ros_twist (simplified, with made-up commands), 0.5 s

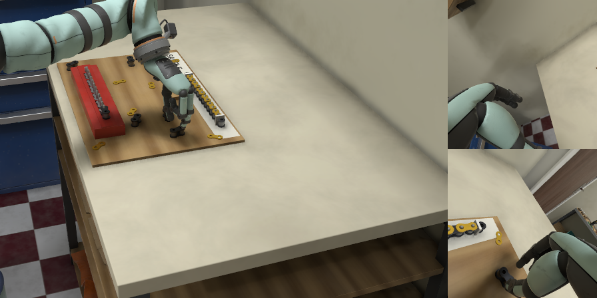R 410 -627 872, -1 0 -100, 0 -100 0, 11, tips 12 22 105, 13 56 105, 5 37 62. L 466 -56 1175, 0 0 -100, -100 0 0, 81, tips 13 10 103, 18 -89 104, 3 -90 105. Camera -211 -1378 1426, 59 60 -54, 73 -69 4

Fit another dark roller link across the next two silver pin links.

right_twist: {linear: {x: 0.003, y: -0.001, z: -0.013}, angular: {x: 0.01, y: 0.00, z: -0.02}}
right_gripper: {position: 0.011}
right_thumb: {thumb_x: 0.000, thumb_y: 0.000, thumb_z: 0.000}
right_index: {index_x: 0.000, index_y: 0.000, index_z: 0.000}
right_middle: {middle_x: 0.000, middle_y: 0.000, middle_z: 0.000}
left_twist: {linear: {x: -0.001, y: 0.001, z: 0.000}, angular: {x: 0.00, y: 0.00, z: 0.00}}
left_gripper: {position: 0.081}
left_thumb: {thumb_x: 0.000, thumb_y: 0.000, thumb_z: 0.000}
left_index: {index_x: 0.000, index_y: 0.000, index_z: 0.000}
left_middle: {middle_x: 0.000, middle_y: 0.000, middle_z: 0.000}
